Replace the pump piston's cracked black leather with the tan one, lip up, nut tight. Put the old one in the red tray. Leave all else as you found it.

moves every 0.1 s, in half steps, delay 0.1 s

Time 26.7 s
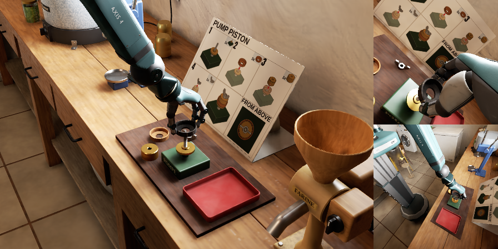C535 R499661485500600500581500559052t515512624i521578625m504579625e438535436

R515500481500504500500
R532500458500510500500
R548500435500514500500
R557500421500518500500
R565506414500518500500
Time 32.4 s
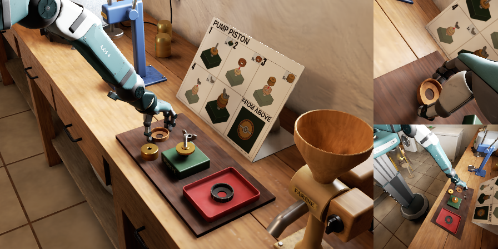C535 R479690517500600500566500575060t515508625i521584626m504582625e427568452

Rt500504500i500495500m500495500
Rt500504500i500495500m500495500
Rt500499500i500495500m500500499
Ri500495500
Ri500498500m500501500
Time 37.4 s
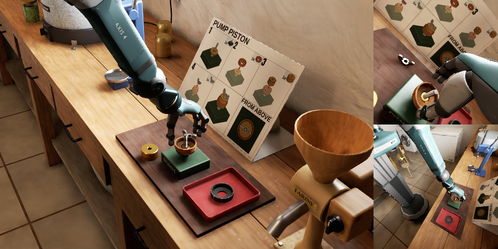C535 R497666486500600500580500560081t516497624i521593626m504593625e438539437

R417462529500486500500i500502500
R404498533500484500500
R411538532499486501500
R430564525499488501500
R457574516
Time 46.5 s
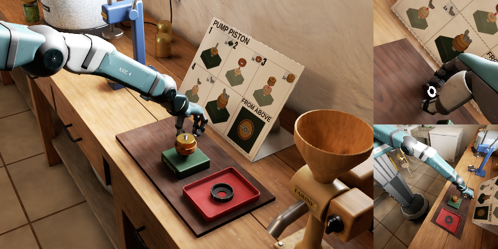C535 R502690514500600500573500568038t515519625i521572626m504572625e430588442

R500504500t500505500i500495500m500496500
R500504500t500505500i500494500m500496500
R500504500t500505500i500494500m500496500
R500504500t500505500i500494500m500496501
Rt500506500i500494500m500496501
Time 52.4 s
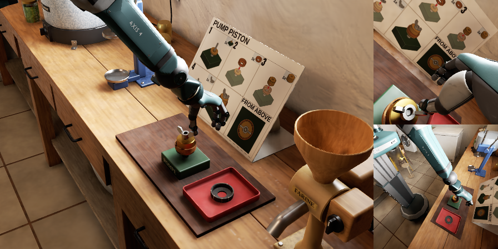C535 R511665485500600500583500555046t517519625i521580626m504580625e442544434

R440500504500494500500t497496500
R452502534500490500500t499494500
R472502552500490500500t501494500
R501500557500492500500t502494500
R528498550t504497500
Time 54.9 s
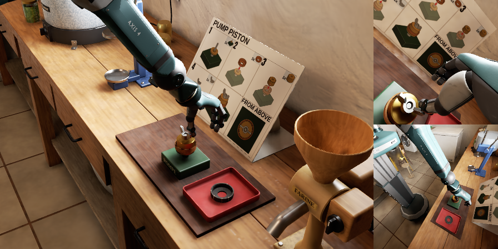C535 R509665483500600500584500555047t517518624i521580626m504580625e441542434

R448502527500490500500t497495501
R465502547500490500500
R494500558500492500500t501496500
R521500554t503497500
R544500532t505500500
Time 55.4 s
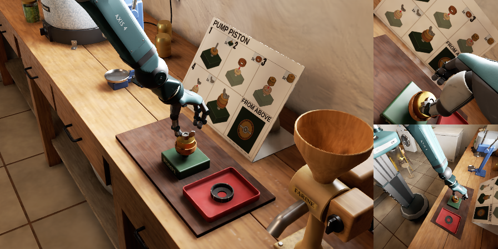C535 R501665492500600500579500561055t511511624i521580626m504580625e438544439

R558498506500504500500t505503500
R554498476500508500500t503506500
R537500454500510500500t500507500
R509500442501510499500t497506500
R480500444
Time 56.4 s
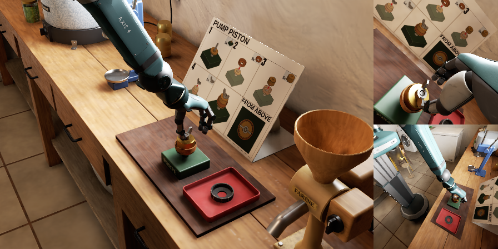C535 R501665485500600500581500558048t512517624i521580626m504580625e439540437

R493500539500494500500t503496500
R505500534t504498500
R513504526t505500500
R519504517t505502500
R519504512
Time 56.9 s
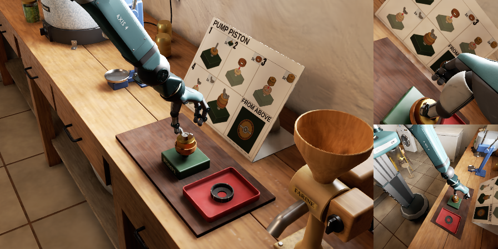C535 R501666493500600500579500561057t513508624i521580626m504580625e438544439

R518504508t504506500
R518502505t503508500
R517504503t502511500
R516504502t501513500
Rt499515500
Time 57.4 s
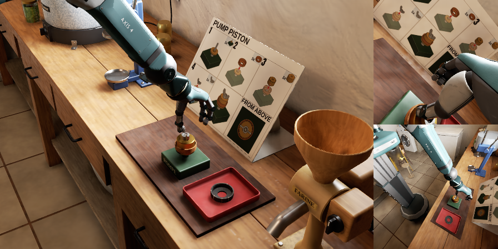C535 R505666495500600499579501561060t518505624i521580626m504580625e439548439

R507502502501502499500t498516500
Rt497518500
Rt496518499
Rt496519499
Rt496519499
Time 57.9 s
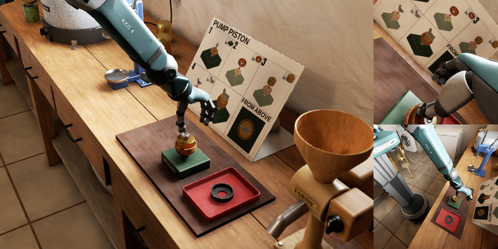C535 R505666494499600500580501560057t518508624i521580626m504580625e439548439

Rt496520499
Rt495520498
Rt495520498
R499500501501498499500t495521497
R486496500t495521497
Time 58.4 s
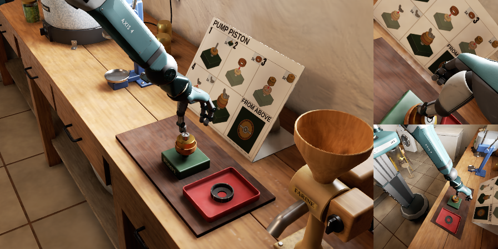C535 R504666494499600500580501560055t517510625i521580626m504580625e439547439

R487476501
R496448501
R500422492t497511498
R496410479t499502500
R490406466499502501500t502488502
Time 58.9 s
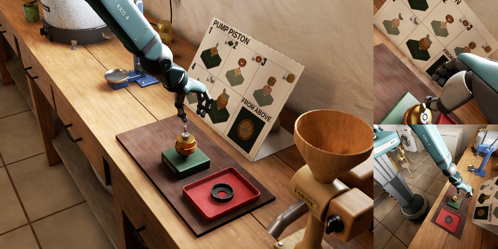C535 R502655493500600500580500561036t512529622i521580626m504580625e436532437

R486406459499504501500t503485502
R487422460500504500500
R489442469500504500500t501494500
R495470480
R499490493
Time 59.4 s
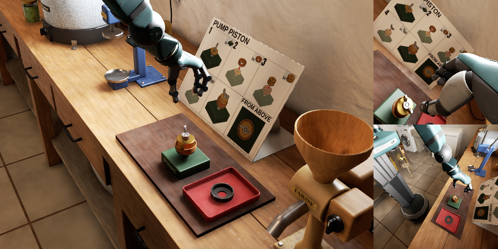C535 R499635484501600501581499558051t515514624i521580626m504580625e432515431

hold
hold
hold
hold
hold
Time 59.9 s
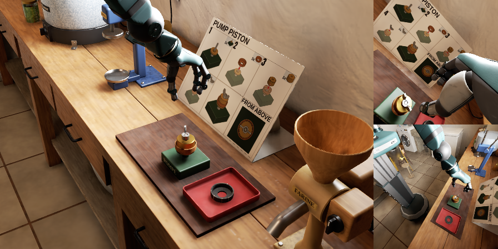C535 R499635484500600500581500558051t515514624i521580626m504580625e431515431

hold
hold
hold
hold
hold
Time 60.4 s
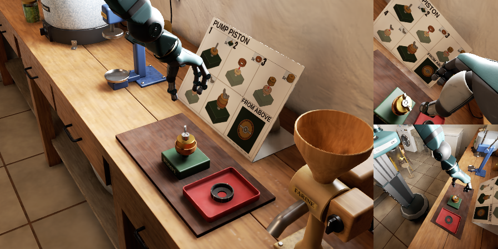C535 R499635484500600500581500558051t515514624i521580626m504580625e432515431

done
